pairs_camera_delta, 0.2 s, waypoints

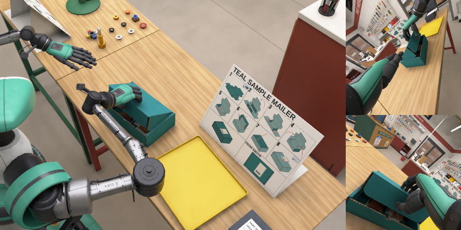R -170 -52 1412, 22 38 90, 65 -75 16, 40, tips 15 20 125, 21 75 126, 4 75 125, -12 73 122, -27 72 109. L -410 -183 1498, 25 63 74, -95 2 31, 29, tips 55 -104 74, 26 -143 97, 4 -153 102, -18 -145 98, -40 -123 85. Base. Camera 2048, 0 -61 -79

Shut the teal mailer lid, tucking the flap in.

R: position x=-2 y=+9 z=+6 rotation rx=+0.8 ry=+1.0 rz=-0.5 grip=-1 thumb thumb_x=+0 thumb_y=+1 thumb_z=+0 middle middle_x=+0 middle_y=+1 middle_z=+0 ring ring_x=+0 ring_y=+0 ring_z=+0 little little_x=+0 little_y=+0 little_z=+0 | L: position x=+0 y=+0 z=+0 grip=-1 thumb thumb_x=+0 thumb_y=+0 thumb_z=+0 index index_x=+0 index_y=+0 index_z=+0 middle middle_x=+0 middle_y=+0 middle_z=+1 ring ring_x=+0 ring_y=+0 ring_z=+0 little little_x=+0 little_y=-1 little_z=+0 | base forward=+0 left=+0 turn_left=+0.0
